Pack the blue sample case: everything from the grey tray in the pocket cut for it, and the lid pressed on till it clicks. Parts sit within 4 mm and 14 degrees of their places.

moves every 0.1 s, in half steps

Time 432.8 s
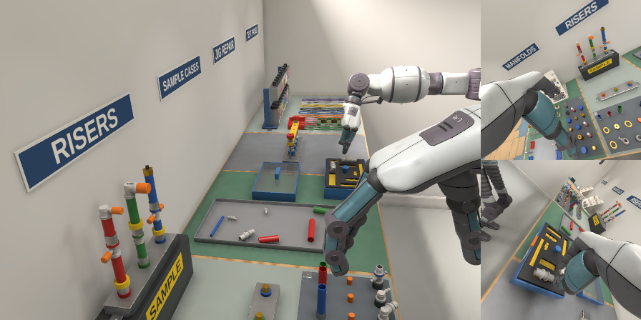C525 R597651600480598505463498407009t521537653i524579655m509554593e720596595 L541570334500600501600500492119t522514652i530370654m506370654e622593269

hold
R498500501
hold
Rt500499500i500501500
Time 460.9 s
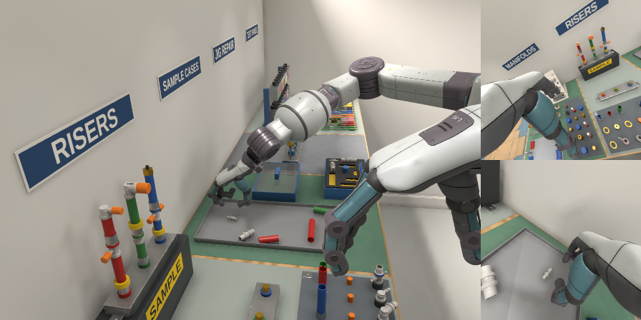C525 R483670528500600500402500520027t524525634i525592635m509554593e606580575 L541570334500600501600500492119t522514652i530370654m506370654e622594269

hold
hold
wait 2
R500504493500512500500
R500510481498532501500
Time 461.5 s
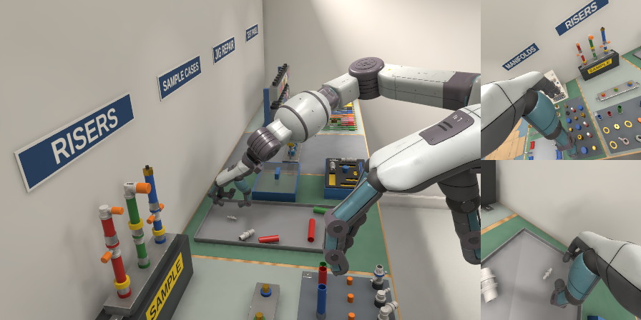C525 R483670528500600500404500526029t524524633i525592635m509554593e605580575 L541570334500600501600500492119t522514652i530370654m506370654e622594269

R498520475498544501500
R499528479500544500500e465512468
R499532487502532499500e470510472
R500532496e482512483
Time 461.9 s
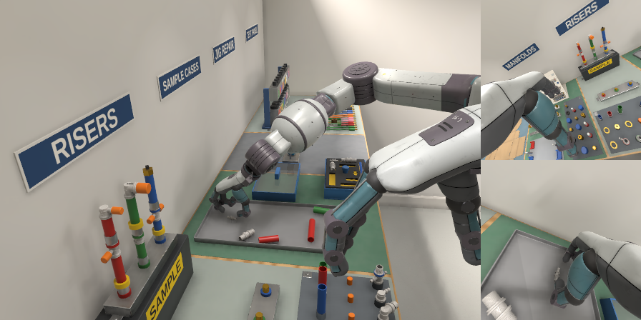C525 R483676524500600499414500551029t524524633i525592635m509554593e599583569 L541571334500600501600500492119t522514652i530370654m506370654e622593269

R502530499e493514493
R500522500e498510497
R500516500e498506497
hold
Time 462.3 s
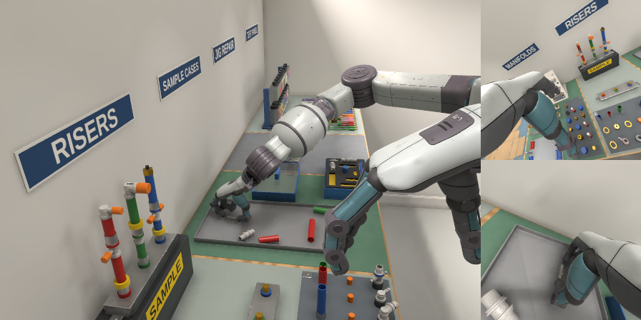C525 R483680524500600500414500551028t524524633i525592634m509554593e598585568 L541570334500600501600500492119t522514652i530370654m506370654e622593269

R502506499500500500500
hold
hold
Rt500503500i500497501
Rt500504500i500496501
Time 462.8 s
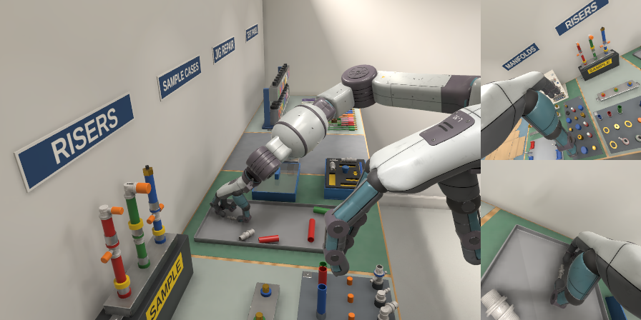C525 R483680524499600500414499551028t524525633i525592634m509554593e598585568 L541570334500600501600500492119t522514652i530370654m506370654e622593269

Rt500504500i500496501
Rt500504500i500496501
Rt500503500i500495501
Rt500503500
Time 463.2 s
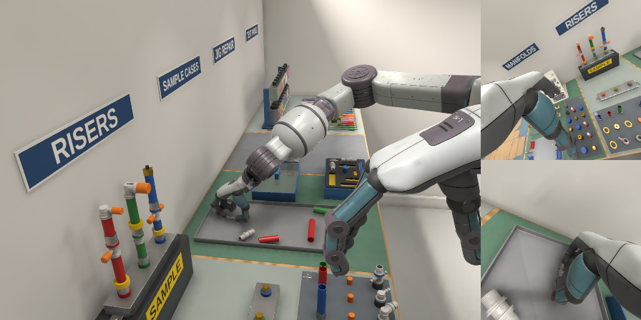C525 R483680524499600500414499551020t524530633i525586635m509554593e598585568 L541570334500600501600500492119t522514652i530370654m506370654e622593269

Ri500495500
Rt500502500i501495500
Rt500499500i500499500
Rt500501499i500499500m500500497
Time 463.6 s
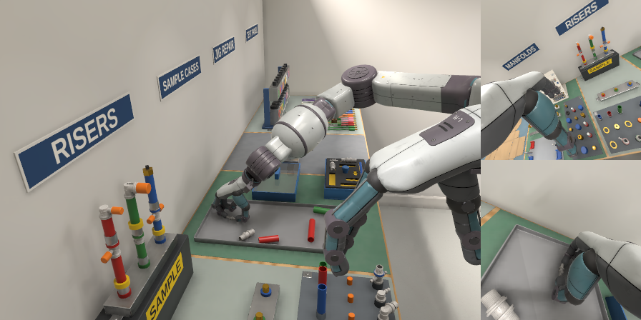C525 R483680524499600500414500551017t524531634i526583635m509554593e598585568 L541570334500600501600500492119t522514652i530370654m506370654e622593269

R500502500m500499496
R500494500t500503499i500498500m500500496
R500486500m500500496
R500478500i500497499m500500496
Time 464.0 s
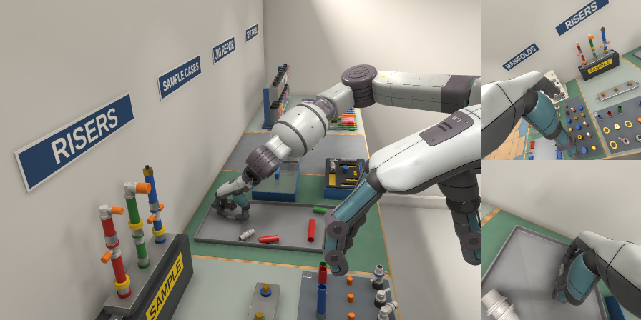C525 R483679524500600500414500551016t524532633i526583635m509554588e598584568 L541571334500600501600500492119t522514652i530370654m506370654e622593269

R500468500m500500496
R500454500
R505438504500506500500e507468507
R516424506500518500500e511460510
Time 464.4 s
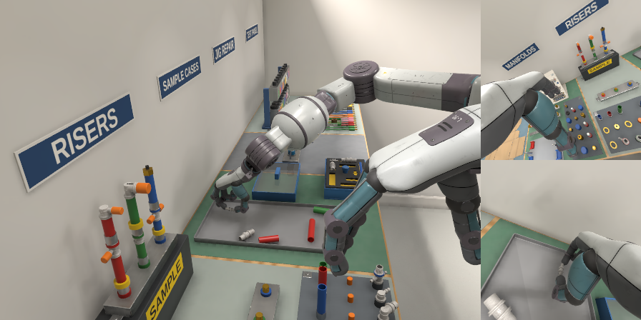C525 R483669524500600500415500553016t524532633i526583635m509554584e600580570 L541571334500600501600500492119t522514652i530370654m506370654e622593269

R542430518500526500500e522464519
R578452533500532500500e547474539
R607478548501536497500e560490549
R616494551501536497500e566500550
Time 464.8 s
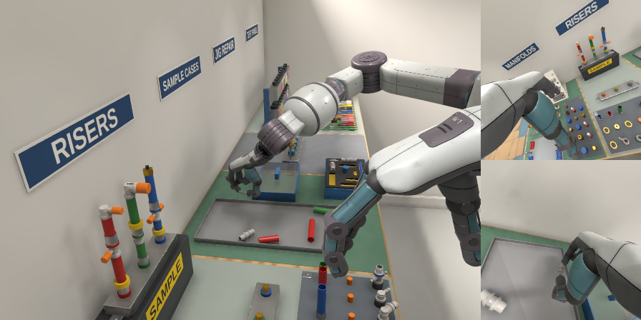C525 R498658530499600500429500570016t524532633i526583635m509554584e609575577 L541571334500600501600500492119t521514652i530370654m506370654e622593269

R618502550501536497500e570502550
R618504550501536497500e570500545
R617504548501536497500e574504545
R617504548501536497500e575508542
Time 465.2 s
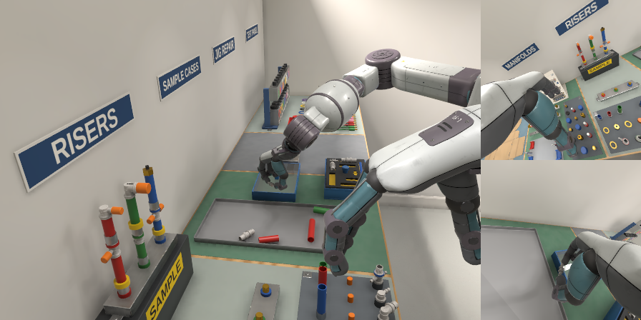C525 R523659540499600500449500586016t524532633i526583635m509554584e624576587 L541571334500600501600500492119t522514652i530370654m506370654e622593269

R618504550501536497500e573508536
R619506552500536496500e577512534
R616502551501536497500e580508532
R618504550501536497500e583510529
